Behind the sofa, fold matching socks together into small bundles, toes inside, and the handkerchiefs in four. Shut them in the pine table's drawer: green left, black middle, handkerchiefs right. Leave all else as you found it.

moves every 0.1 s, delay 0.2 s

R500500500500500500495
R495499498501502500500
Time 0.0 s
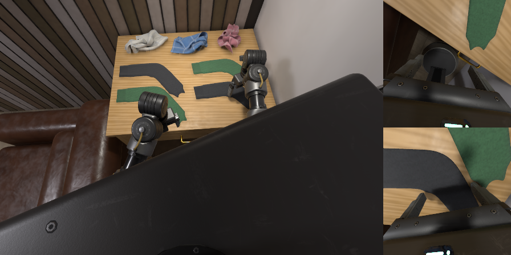C568 R561683375500600500591500541110e558636298 L471667315500600500591500541110e445635246 E476568

R487496495502504501484
R476494492504507502500
R466491489507510504489
R460490487508511504500
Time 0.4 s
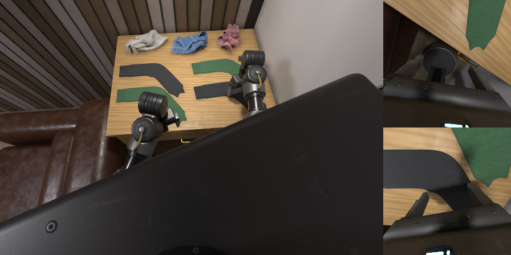C568 R556681373499600503593500536094e556637294 L471667315500600500591500541110e445635245 E476568

R458489486508512505489
R458489486507512505500
R459490487507512506489
R459490487507512506500
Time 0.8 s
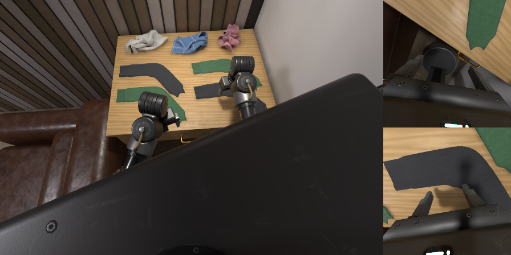C568 R540677368494599514598503520072e553639285 L471667315500600500591500541110e445635246 E476568

R458490486507512506489
R459489487507512506500
R459489487506512507495
R464491489505510507500
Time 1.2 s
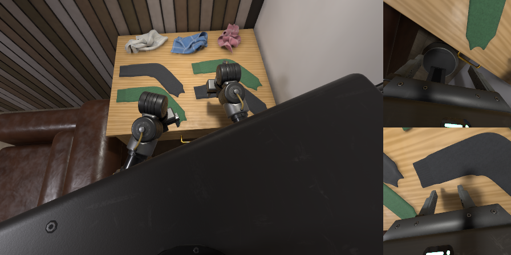C568 R523673363490596526599509503050e555640278 L471667315500600500591500541110e445635246 E476568

R472493491504507506500
R482496494503504504500
R492498498
hold
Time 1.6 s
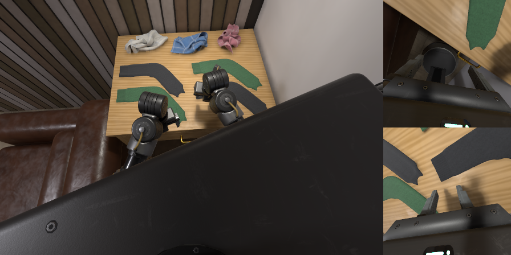C568 R511670359486593533598517493045e559640278 L471667315500600500591500541110e445635246 E476568

R500499500500500500500
hold
R500500500
hold
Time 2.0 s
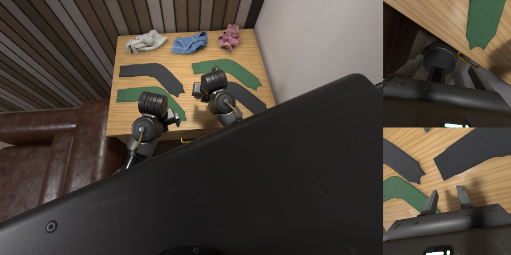C568 R511670359486593533598517492045e560640278 L471667315500600500591500541110e445635246 E476568

Le494499503
Le488498506
Le486498508
Le486497510
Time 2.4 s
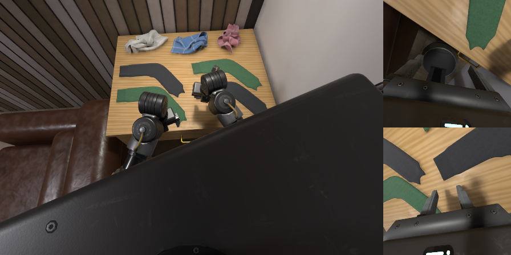C568 R511670359486593533598518493045e560640278 L471667315500600500591500541110e443635247 E476568

Le487496510
Le490496509
hold
hold
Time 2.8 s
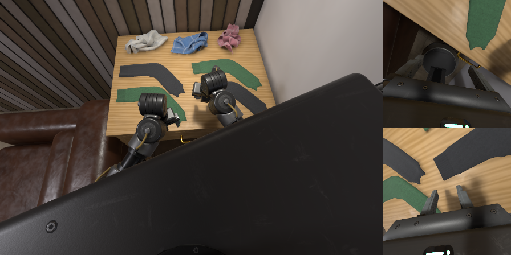C568 R511670359486593533598518493045e560640278 L471667315500600500591500541110e438634250 E476568

hold
B504500497
B514500488
B528499476
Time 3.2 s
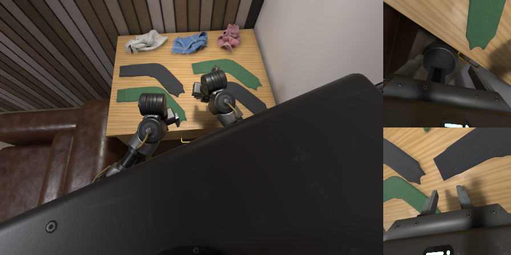C568 R511670359486593533598518493045e559640279 L471667316500600500591500541110e437633251 E476568

R500502503 B542499464
R500503505 B552498457
B557498452
L501500501 B557497451
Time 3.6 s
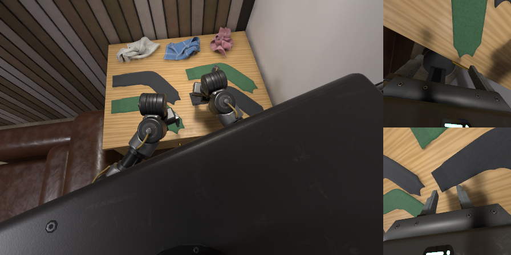C568 R511670359486593533598518493045e560640279 L471667316500600500591500541110e438633251 E476568

B553498455
B546498463
B532499474
B518499485
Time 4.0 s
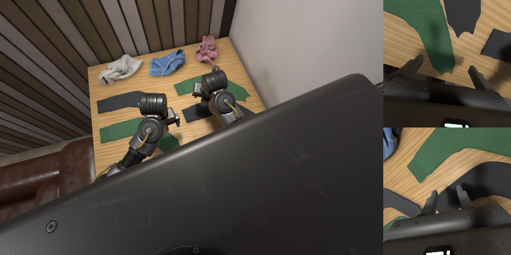C568 R511670358486593533598518493045e560640277 L471668315500600500591500541110e438633250 E476568

R500498496 L500499496
hold
hold
R500500501
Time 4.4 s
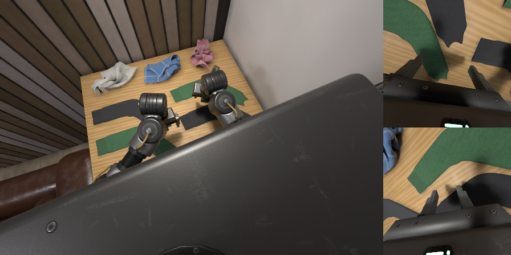C568 R511670359486593533598518493045e559640279 L471667316500600500591500541110e437633252 E476568

L499501503
hold
hold
hold
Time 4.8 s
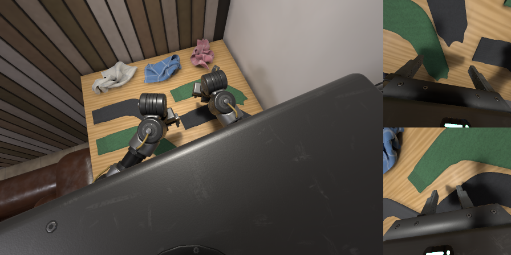C568 R511670359486593533598517493045e560640278 L471668315500600500591500541110e438633250 E476568

hold
hold
hold
R498500499499502500500 L490500501501501500492 B500500500
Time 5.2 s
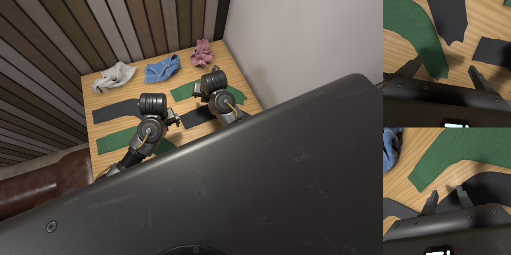C568 R511670359486593533598518493045e560640278 L471667315500600500591500541110e438633251 E476568

R495499497498503499500 L480500501503501501476
R490499495497505498500 L466500502505502502500
R486500493497507498500 L457500505506503502469
R484501492496508498500 L452500507506503502500
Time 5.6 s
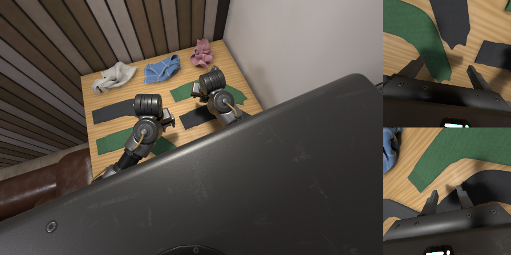C568 R508670358489594531598516487045e561639283 L461667316498600505592500539081e433634248 E476568

R482501491496508498497 L452500508506502503486
R480501491496508499500 L453501510505502503500
R479501490496508499500 L454501511505502502490
R476500489496508498500 L454501513505502502500
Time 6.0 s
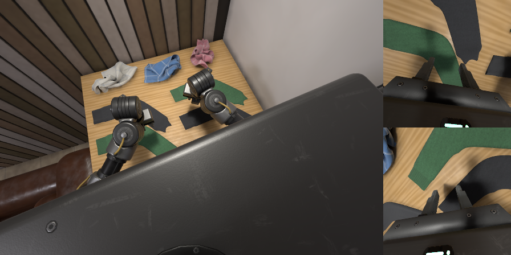C568 R502670354495596528596512476042e562637291 L444668319496599512593500536060e425635243 E476568

R475501488496509498500 L453501514504502502494
R474501487497509498500 L454501516503502502500
R473501487497508499500 L455501517503501502500
R472501487497508499500 L457501519
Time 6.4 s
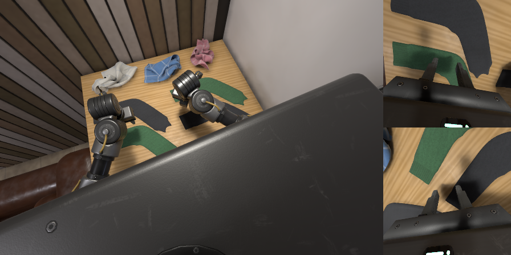C568 R492671350500597523593508464042e556635298 L425668325495598517595499533044e424635243 E476568

R470502485496509498500 L457501520502500501500
R467502484497508498500 L458503522
R464503484497508498500 L459505524500500501497
R463504483498508499500 L461506527500500501500
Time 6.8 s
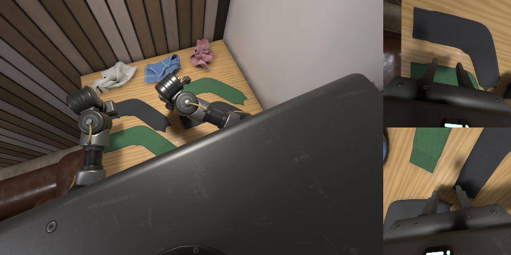C568 R480671344506598519588504453042e545633302 L408669333494598520595500532044e425633249 E476568

R462506482498508499500 L462508528
R465511483498507499500 L466515526
R470516486498506499500 L473521521
R482520491 L484524513
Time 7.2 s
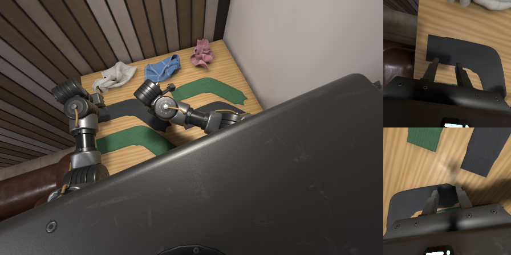C568 R464675336510598515582500442042e531630301 L391675344494598519595500532041e424627261 E476568

R493520497 L496522505
R500514499 L501514501
hold
hold
